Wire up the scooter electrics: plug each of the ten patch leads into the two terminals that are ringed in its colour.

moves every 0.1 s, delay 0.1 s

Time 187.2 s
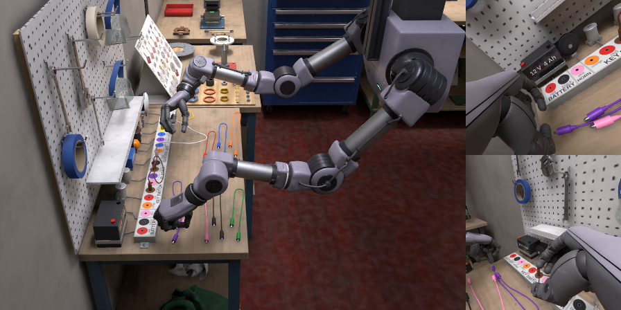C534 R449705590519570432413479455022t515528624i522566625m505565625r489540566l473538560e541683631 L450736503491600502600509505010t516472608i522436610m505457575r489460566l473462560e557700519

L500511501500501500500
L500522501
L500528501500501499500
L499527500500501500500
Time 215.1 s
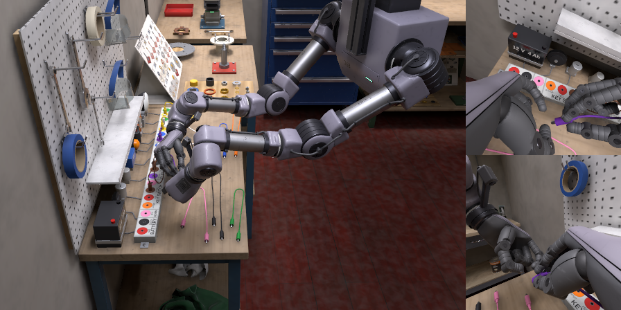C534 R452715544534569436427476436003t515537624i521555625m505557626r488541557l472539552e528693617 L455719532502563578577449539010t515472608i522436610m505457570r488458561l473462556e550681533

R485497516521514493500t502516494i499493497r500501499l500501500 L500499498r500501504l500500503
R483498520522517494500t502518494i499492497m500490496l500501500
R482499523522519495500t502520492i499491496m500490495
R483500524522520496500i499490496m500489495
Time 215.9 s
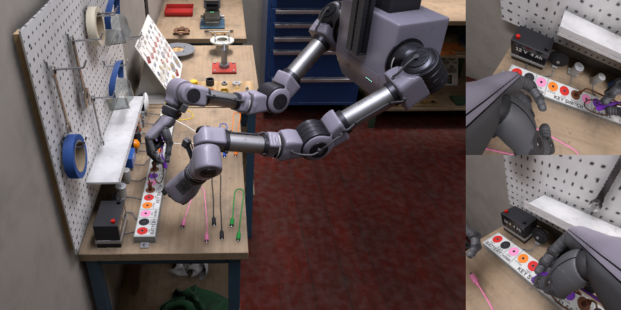C534 R438716563519593469403512479002t515538624i521554625m505557626r488543556l472540551e527685607 L455719531502563578577449539010t515471608i522436610m505457574r489460566l473463559e550680533

R484507523518521508500
R485510521517520510500
R487513517514517510500
R490519512511513508500
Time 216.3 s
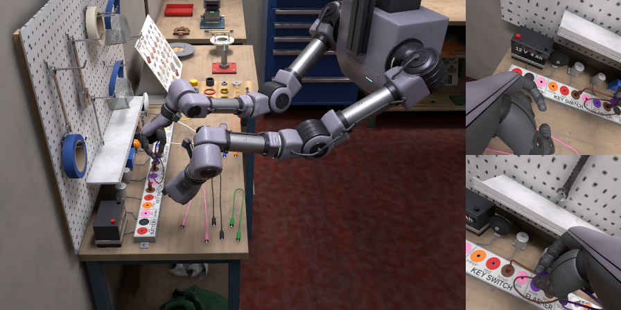C534 R431718572504599487400505507002t515538624i521554625m505557626r488543556l472540551e528684604 L455719531502563578577449539010t515471608i522436610m505457574r489460566l473463559e550680533

R493523507507508506500
R496525503t501514495i499494498m500492496
R498524501501501501500
R499519501
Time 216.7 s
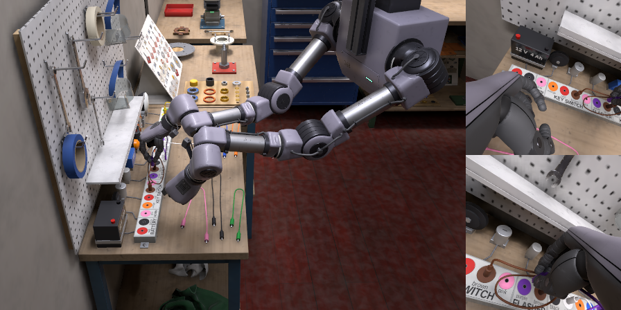C534 R428726575494600498402495520003t515538624i521554625m505557626r488543556l472540551e529684604 L455719531502563578577449539010t515471608i522436610m505457574r489460566l473463559e550680533

R499512501
hold
R500502500
hold
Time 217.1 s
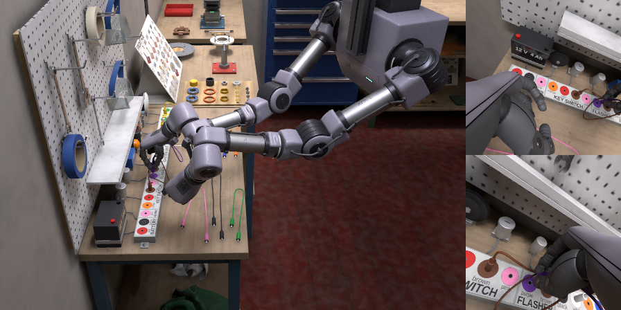C534 R427732576494600498402495520003t515538624i521555625m505557626r488543556l472540551e529685605 L455719531502563578577449539010t515471608i522436610m505457574r489460566l473463559e550680533

hold
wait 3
L500500501
hold
hold
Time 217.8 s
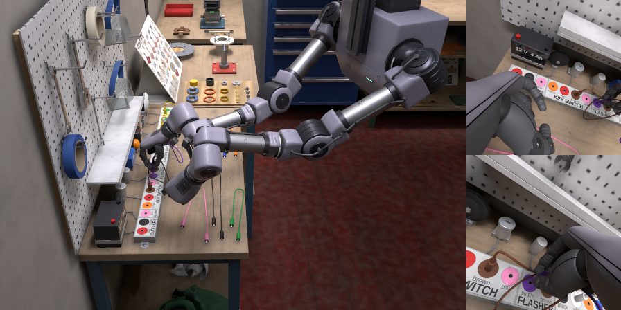C534 R427732576494600498402495520003t515538624i521555625m505557626r488543556l472540551e529685605 L455719531502563578577449539010t515471608i522436610m505457574r489460566l473463559e550680533

hold
R500503498502500500500t502517494i499492497m500490496
R499505497504500501500t503524489i499488495m500486493
R500507498t503525489
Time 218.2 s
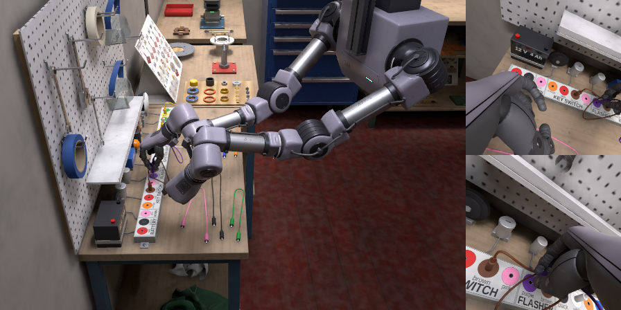C534 R427733575494600500402495520003t515538624i521555625m505557626r488543556l472540551e528684605 L455719531502563578577449539010t515471608i522436610m505457574r489460566l473463559e550681533

R500509500i499488495
R502511501t503525489
R503511501t503526488i499487495m500485493
R506513501t504530486i499486494m500483492
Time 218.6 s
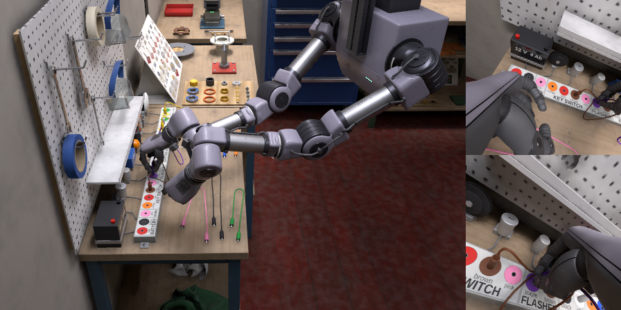C534 R427735575493600502402493520001t515539624i521554625m505557626r488543556l472540551e528683604 L455719531502563578577450539010t515471608i522436610m505457574r489460566l473463559e550680533

R507516501t504533483i499484492m500482490
R508517502t505534482i499483492m500481489
R508518502
R509518502
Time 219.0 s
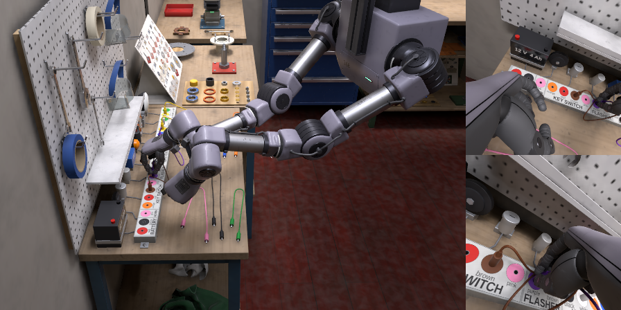C534 R427737575492600502402492520000t515540624i521553624m505557625r488543556l472540551e529685604 L455718531502563578577450539010t515471608i522436610m505457574r489460566l473463559e550680533

hold
hold
hold
hold
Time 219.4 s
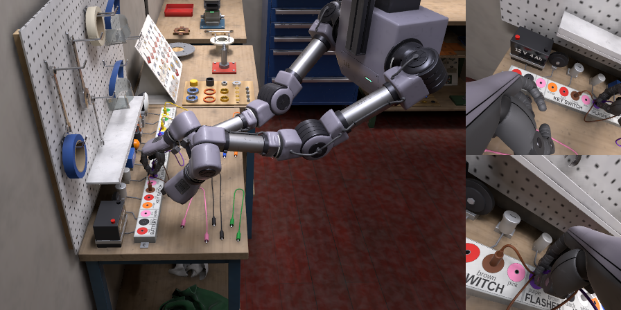C534 R427737575491600502402491520000t515541623i521552624m505559625r488543556l472540551e530685604 L454718531502563578577450539010t515471608i522436610m505457574r489460566l473463559e550680533

R506512502 L504503493494503502500
R504508501i499486493m500479490 L505505484487506504500
R501503501t503522490i499492496m500486493r500499502l500499502 L506507475481508506500
R500500500t501503498i500504500m500497498r500498506l501498505 L506507471477510506500
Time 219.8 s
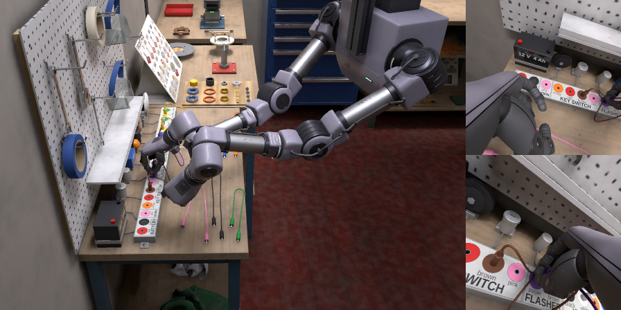C534 R427737575492600502402492520000t515541623i521551624m505559626r488543556l472540551e529685604 L455720526504571570581457540010t515471608i522436610m505457574r489460566l473463559e550681533

R500499500t500489501i501513501m500506499r500499507l500499506 L507508469474511506500
R499497500t500486501i501514501m500506499r500500507l500499505 L506508468474512506500
R499492500t499486501i501513501m500506500r500499505l500499504 L506509468474512506500
R500486500t499493501i501509501m500503501 L506510468474511506500
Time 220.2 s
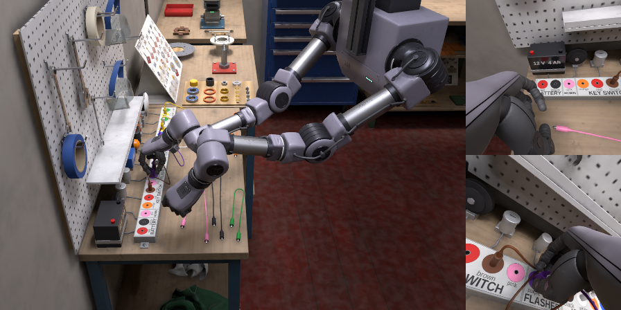C534 R427736575494600502402493520018t515531624i522563625m505564625r489541563l473539557e528683604 L458724512505592540591479537010t515471608i522436610m505457574r489460566l473463559e552684533

R501480500499500499500t500499500i500503500r500499502 L505510472476510505500
R501476500499499498500i500498500m500499500 L505509474478510504500
R502474497496496495500 L504506480483508503500
R505476495492492491500 L503504487489505502500
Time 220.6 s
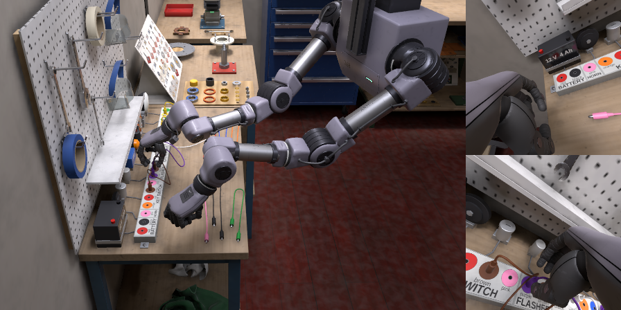C534 R428728575495600500402495519024t515528624i522567625m505566625r489540566l473538559e528683604 L460728499501600508596497527010t515471608i522436610m505457574r489460566l473463559e555688534

R508477492488487488500 L501503494494502501500
R509480489485483487500
R510481484483480489500
R512482482482478490500
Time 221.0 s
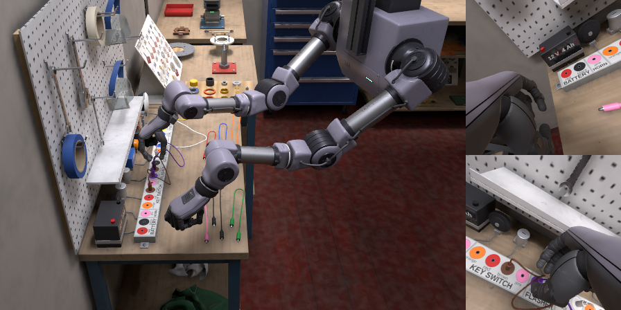C534 R432719570513598483401513499023t515528624i522566625m505565625r489540566l473538559e526682605 L460729497500600500597500525010t515471608i522436610m505457574r489460566l473463559e557690534

R513484480481478493500
R512486480480479496500
R512488479479478498500
R512489480479478500500
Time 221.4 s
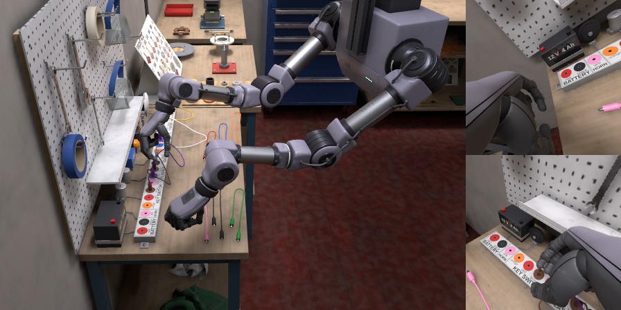C534 R437712561529589465408515464023t515528624i522566625m505565625r489540566l473538559e522682610 L460729497500600500597500525010t515471608i522436610m505457574r489460566l473463559e557690534

R511489481479479502500
R512491483478480504500
R512493485479482506500
R511495489481485506500
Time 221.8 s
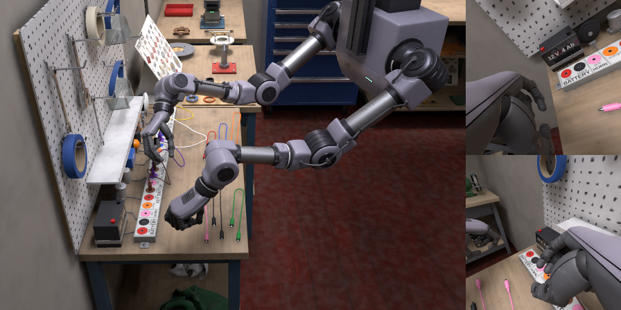C534 R443707552538577449425493434023t515528624i522566625m505565625r489540566l473538559e519683617 L460729497500600500597500525010t515471608i522436610m505457574r489460566l473463559e557690534

R508497492486489504500
R504499495490493503500
R502499497
hold
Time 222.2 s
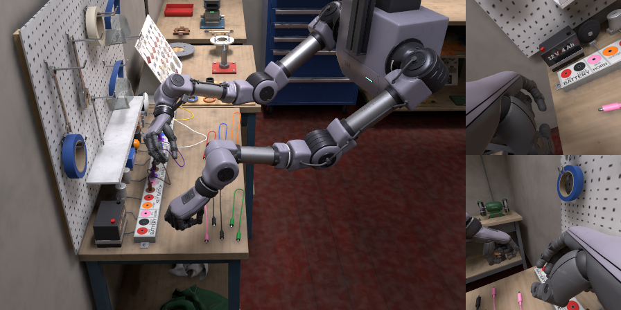C534 R445705549540571442433480428023t515528624i522566625m505565625r489540566l473538559e518683619 L460729497500600500597500525010t515471608i522436610m505457574r489460566l473463559e557690534

R501500500500500500500
R500501500
hold
B499499499
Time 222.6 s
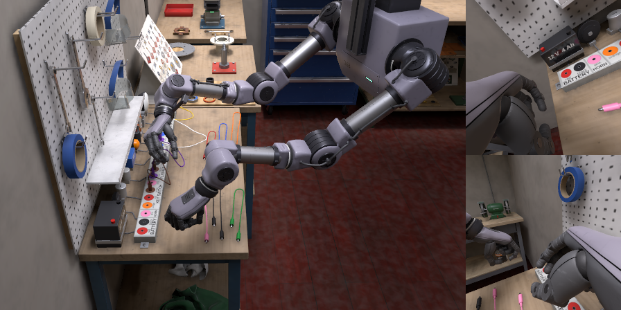C534 R446705549540571442434479428023t515528624i522566625m505565625r489540566l473538559e518683620 L460729497500600500597500525010t515471608i522436610m505457574r489460566l473463559e557690534

B495496489
R500500501 B487492473
B481489461
B482489462
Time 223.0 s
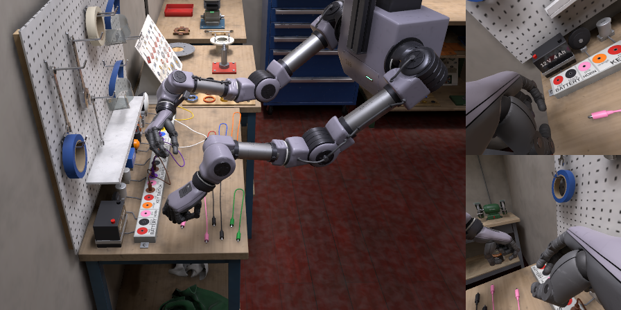C534 R446705564537571440429479433023t515528624i522566625m505565625r489540566l473538559e523683629 L457729510500600500598500518010t515471608i522436610m505457574r489460566l473463559e556690542

B489492477
hold
hold
hold
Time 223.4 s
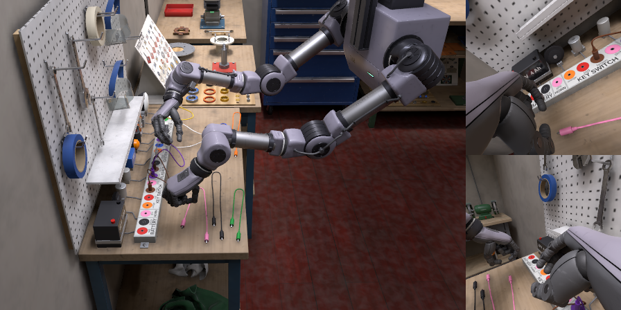C534 R447705574534571438426479436023t515528624i522566625m505565625r489540566l473538559e526683636 L456729520500600500599500514010t515471608i522436610m505457574r489460566l473463559e555690548

hold
hold
hold
L500515499
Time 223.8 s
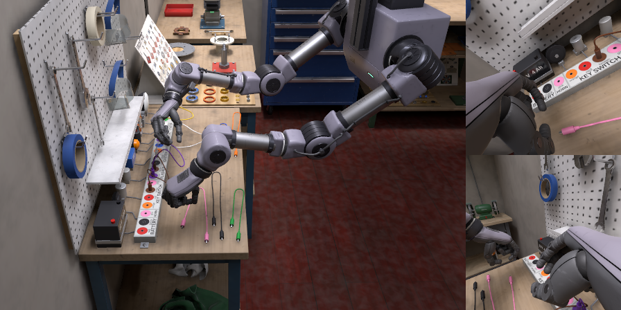C534 R447705573534571438426479435023t515528624i522566625m505565625r489540566l473538559e526683636 L456729519500600500599500515010t515471608i522436610m505457574r489460566l473463559e555690547

L499530500
L500542500500501500500
L499540499
L499533499
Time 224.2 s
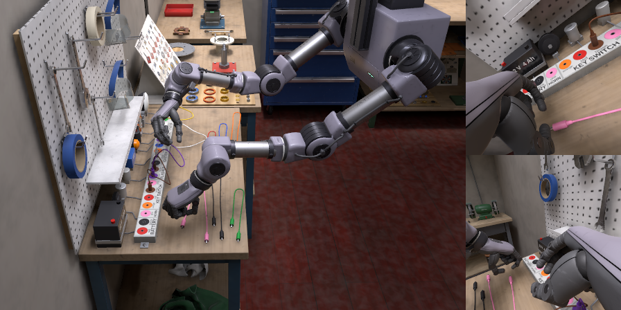C534 R447705573534571438426479435023t515528624i522566625m505565625r489540566l473538559e526683636 L455743519500600500599500514010t515471608i522436610m505457574r489460566l473463559e556690546

L499524500
L499514500
L500510500
hold
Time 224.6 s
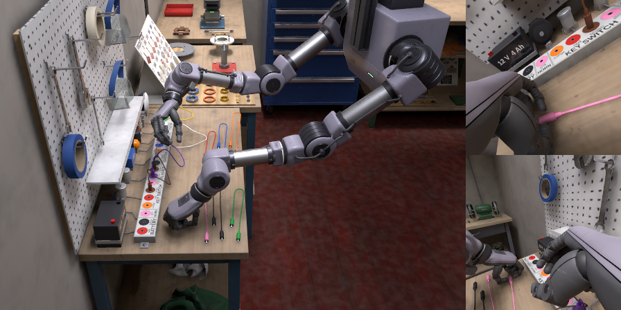C534 R447705573534571438426479435023t515528624i522566625m505565625r489540566l473538559e526683636 L455750519500600500599500514010t515471608i522436610m505457574r489460566l473463559e555689545

hold
hold
L500501499t501497500i500503500
Lt500495500i499505500
hold
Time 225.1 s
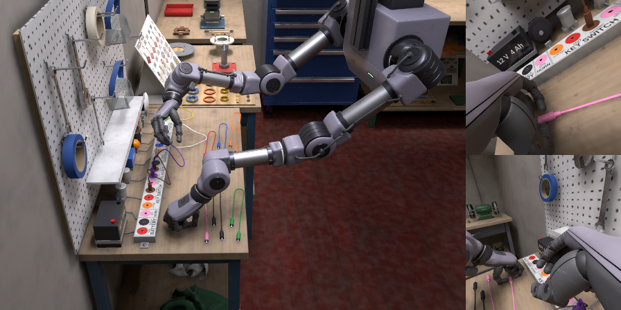C534 R447705573534571438426479435023t515528624i522566625m505565625r489540566l473538559e526683636 L455751519500600500599500514006t516469608i522439609m505457574r489460566l473463559e555689545

L501500499i500505500
Lt500498500i499505500
Lt500498500
Lt500500499i500501499
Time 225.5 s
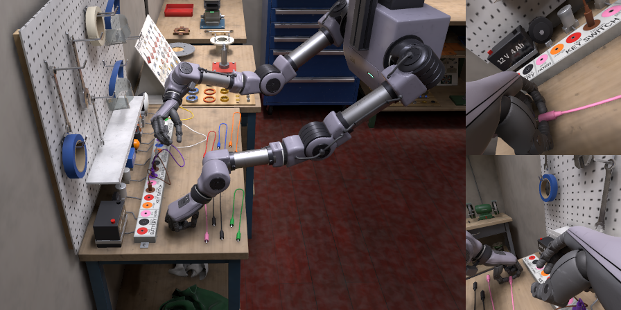C534 R447705573534571438426479435023t515528624i522566625m505565625r489540566l473538559e526683636 L455751519500600500599500514002t515467608i522443610m505457574r489460566l473463559e555689545

Lt501498498i500502498m500500498r500500498l500500499
L500498500t501495497i500505496m500500497r500500497l500500497
L500493501m500500497
L499488502501499500500t501494498i500506498m500500497r500500497
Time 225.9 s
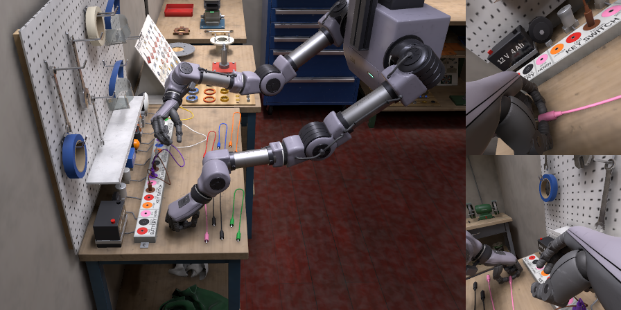C534 R447705573534571438426479435023t515528624i522566625m505565625r489540566l473538559e526683636 L455750519500600500599500514001t515466607i522444608m505457572r489460564l473463557e555689545

L499486505503498499500m500500497r500500497l500500498
L499483512508496498500m500500497l500500498
L498480521513494496500t501493498m500500497r500500497l500500498
L497478530518492495500i499506497m500500497l500499498
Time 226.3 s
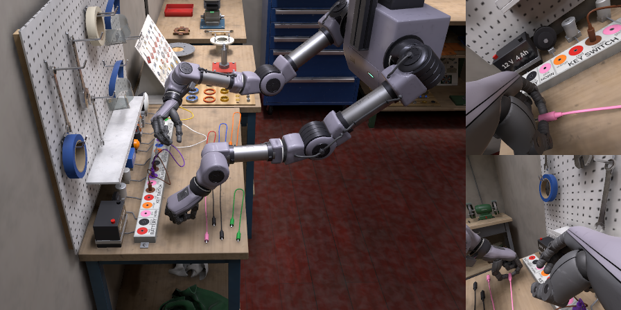C534 R447705573534571438426479435023t515528624i522566625m505565625r489540566l473538559e526683636 L455744522502600508598497518000t515466608i522445609m505457568r489460561l473463555e555689546

L496476537522490493500
L497477541525489492500m500500497r500499497l500499498
L497476542526488491500
L498477542525489491500
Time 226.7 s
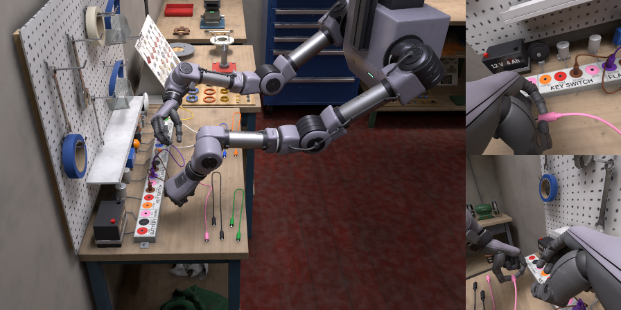C534 R447705573534571438426479435023t515528624i522566625m505565625r489540566l473538559e526683636 L454734539508592539594480528000t515465608i522444609m505457565r488459558l473462553e552686548

L498477542525489491500m500499499r500499499l500499499
L499478539523490491500
L499481534520492492500
L499486526515494494500
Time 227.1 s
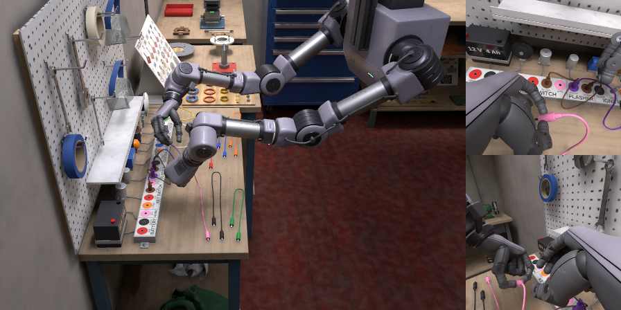C534 R447705573534571438426479435023t515528624i522566625m505565625r489540566l473538559e526683636 L454724557511573568585458531000t514465608i522444609m505456563r488458556l472461552e549682551

L500491518511496496500
L500496508505498498500
L500499502502499499500
L500500500
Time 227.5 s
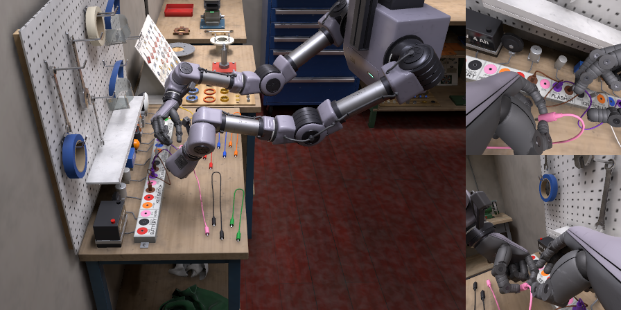C534 R447705573534571438426479435023t515528624i522566625m505565625r489540566l473538559e526683636 L454721564510563577581450530000t514465608i522444609m505456563r488458556l472461551e549681552

hold
hold
L500500500
hold
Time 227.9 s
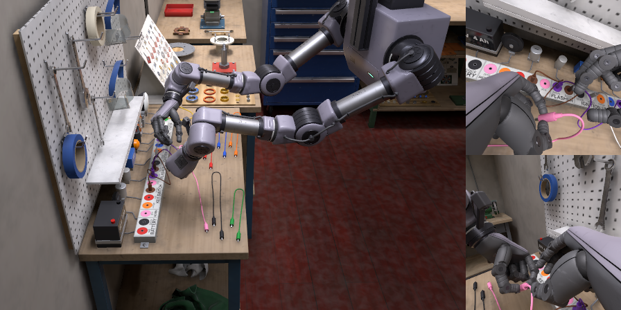C534 R447705573534571438426479435023t515528624i522566625m505565625r489540566l473538559e526683636 L454721564510562578581450530000t514465608i522444609m505456563r488458556l472461551e549681552

hold
hold
R506506497497502501500
R511513493493504501500
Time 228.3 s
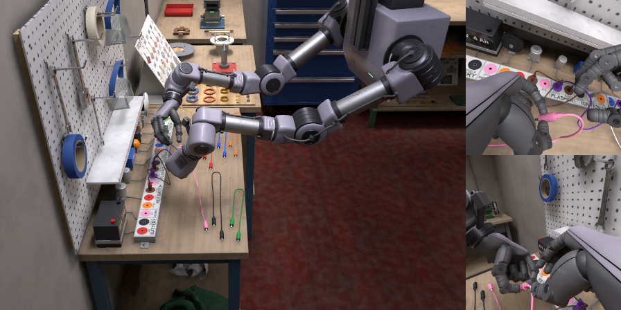C534 R447705573534571438426479436023t515528624i522566625m505565625r489540566l473538559e526683636 L454721564510562577581450530000t514465608i522444609m505456563r488458556l472461551e549681552

R514518490493504501500
R512516489494503501500
R508513489497502501500
R506512490i500499500m500498500
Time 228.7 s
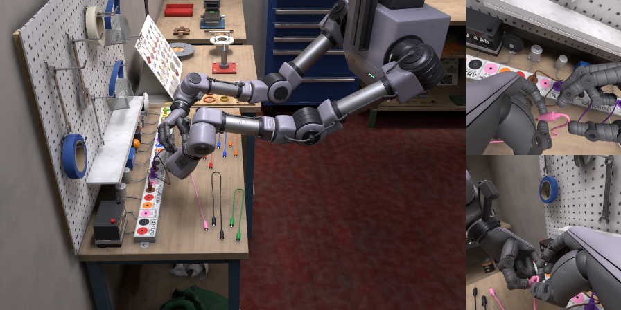C534 R451711569529566431424472442023t515528624i522566625m505565625r489540566l473538559e533691635 L454721563510562577581450530000t514465608i522444609m505456563r488458556l472461551e549681552

R504508492t500504500i500496500m500495500
R503506494t500503500i500496500
Rt500504500i500495500m500495500
Rt500503500i500495500m500495500
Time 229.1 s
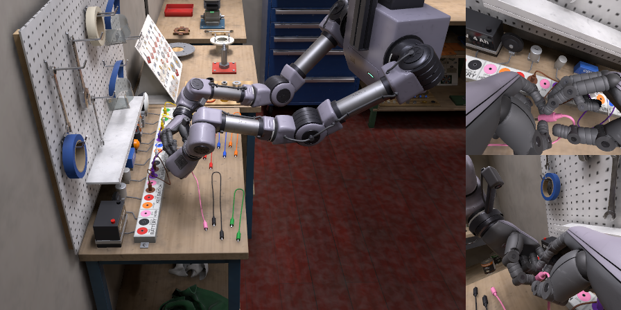C534 R453714566529565430423472442016t515531624i522562625m505561625r489540566l473538559e535693634 L454721564510562578581450530000t514465608i522444609m505456563r488458556l472461551e549681552

Rt500503500i500495500m500495500
Rt500503500i500495500m500495500
Rt500503501i500495500m500499500
Rt500503500i500495500
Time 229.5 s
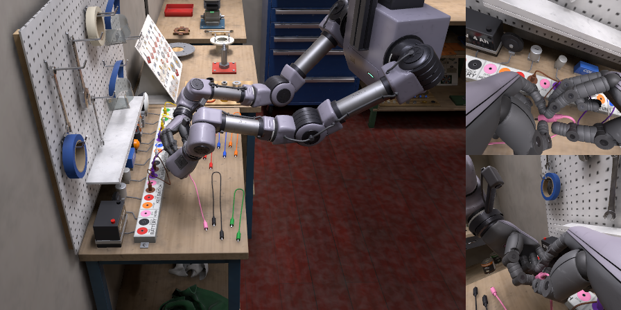C534 R453714566529566430423472442008t515534624i521556626m505557626r489540566l473538559e535693633 L454721564510562577581450530000t514465608i522444609m505456563r488458556l472461551e549681552

Rt499500500
Rt500508497i500495498m500493497r500500499
Rt501514496i499493497m500490497r500500497l500500497 Lt503495498i500505497l500499499
Rt502515495i499492497m500490496 L500500499t501498499i500502499l500499500
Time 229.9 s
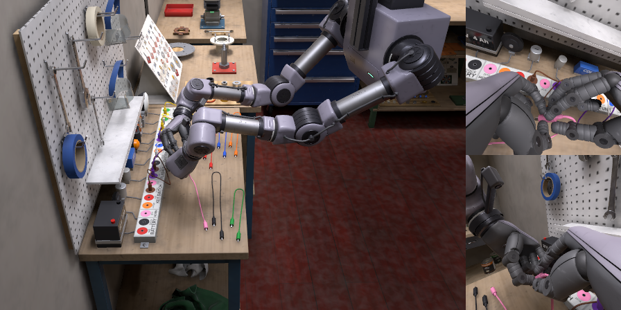C534 R453714566529566430423472442005t515535624i521554625m505556626r489540565l473538559e535693633 L454721564510562577581450530000t514465608i522445609m505456563r488458556l472460551e549681552

Rr500500497 Lt500501500i500499500l500501500
Rr500500497l500500498 L500501499l500501501
Rl500500498 L500501498i500499500
Rr500500497l500500498 L501499494t500501500i500499500
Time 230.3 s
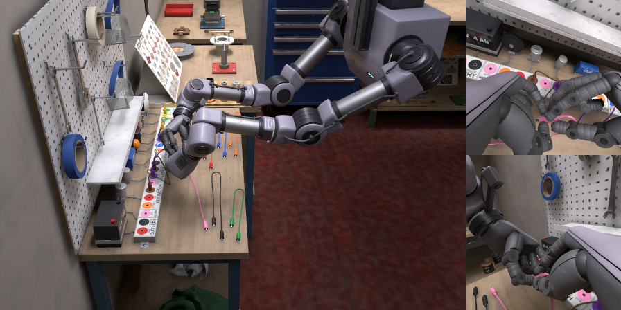C534 R453714566529566430423472442004t515536624i521554626m505556626r489540562l473538556e535693633 L454721563510562577581450530003t514467609i522443610m505456563r488458556l472461552e549682552

L501497488t500503500i500497500
Rr500501497l500501498 L502498482498501501500t500506500i500493500m500501503r500501503l500501502
L504499477494502501500t501504500m500500506r500501505l500501504
L509504471488504503500t501501500m500501507r500502506l500501505
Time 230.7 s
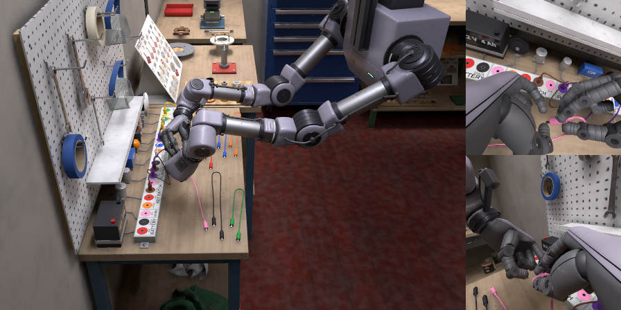C534 R453714566529566430423472442003t515536624i521554625m505555626r488541559l473538553e535693633 L454720558510564576582451530008t514471608i522439610m505456565r488458558l473461553e549682550

Rr500501498l500501498 L514509465482506504500m500500506r500501506l500501505
L519514461477508505500m500500505r500501505
L521517458473510506500l500500502
Rr500501499l500501499 L522518457471511505500m500500502l500500501
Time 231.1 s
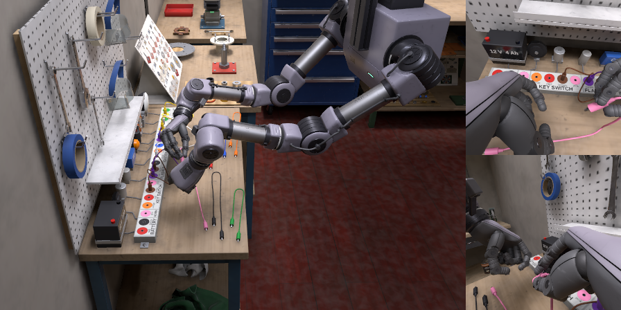C534 R453714566529566430424472442003t515536624i521554625m505555626r488542556l472539551e535693633 L461726540511585551588468534010t515471608i522436610m505456573r489460565l473462558e554689548

L523518458470511505500m500500501l500500501
L523517460472510504500
L522517464475509503500
L516512473481506502500
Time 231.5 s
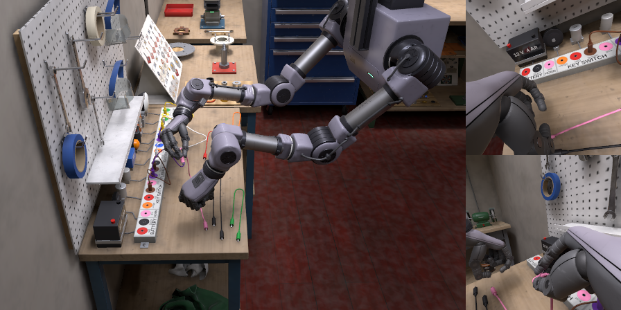C534 R453714566529566430424472442003t515536624i521554625m505555626r488543556l472540551e535693634 L470733522510599513595486530009t515471608i522436610m505456574r489460566l473462559e563698549

L510508482487504502500
L504504491493502501500
L501501497498501500500
L500500500
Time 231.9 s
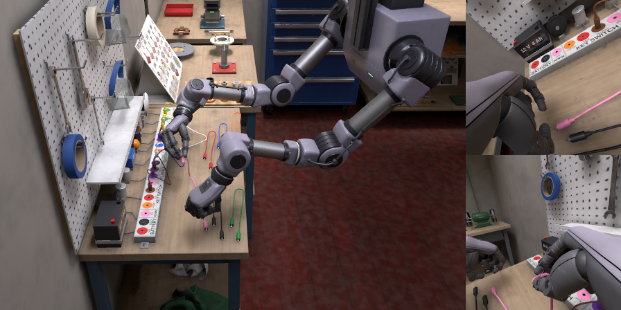C534 R453714566529566430423472442003t515536624i521554625m505555626r488543556l472540551e535693633 L473736516509600500596492527009t515471608i522436610m505456574r489460566l473462559e566700550

hold
L500502501
L500511501500500498500
L500522501500499497500
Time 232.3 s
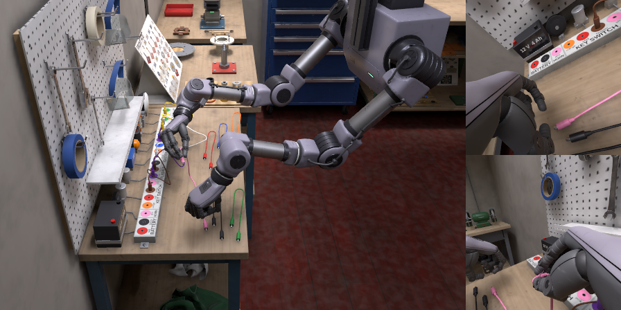C534 R453714566529566430423472442003t515536624i521554625m505555626r488543556l472540551e535693633 L473736516509600500596491527009t515471608i522436610m505456574r489460566l473462559e566700549

L500527501500499497500
L500526500500499497500
L500521500
L500516500
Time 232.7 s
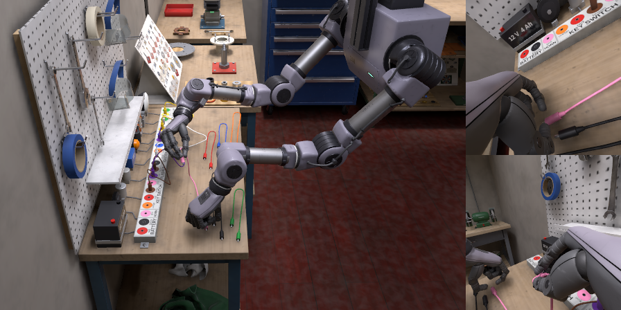C534 R453714566529566430423472442003t515536624i521554625m505555626r488543556l472540551e535693633 L473747517514599500595487528009t515471608i522436610m505456574r489460566l473462559e566700549

L501511500
L500507500
hold
hold
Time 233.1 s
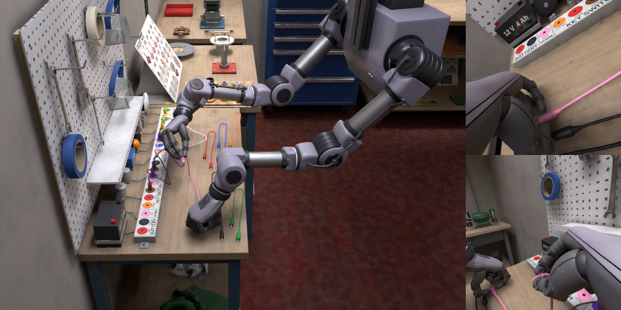C534 R453714566529566430423472442003t515536624i521554625m505555626r488543556l472540551e535693633 L473750517514599500595487528009t515471608i522437609m505456574r489460566l473462559e566700549

Li500498501
Lt501501500
Lt501499500i500500501
L501502501t500495500i499504501
